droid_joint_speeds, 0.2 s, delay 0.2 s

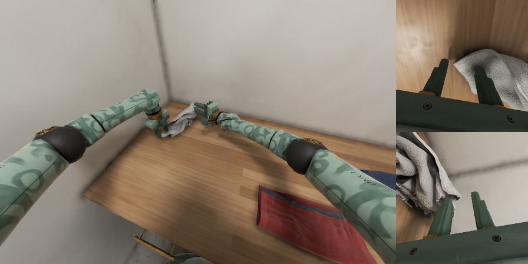R joints 74 12 -85 47 33 16 -61, 743 4 916, 71 70 -11, 8 7 99, 30. L joints 80 21 -75 56 101 -96 120, 636 180 837, 8 -7 -99, 84 -53 10, 42. Torso joints 287. Base. Head 0 46. Camera 168 0 1324, 70 0 -72, 0 -100 0

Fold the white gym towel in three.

[0.04, -0.11, -0.08, -0.19, -0.03, 0.08, 0.07, 0.73, -0.03, 0.00, 0.00, -0.01, -0.03, 0.04, -0.02, 0.62, 0.000, 0.000, 0.000, 0.00, 0.00, 0.00]
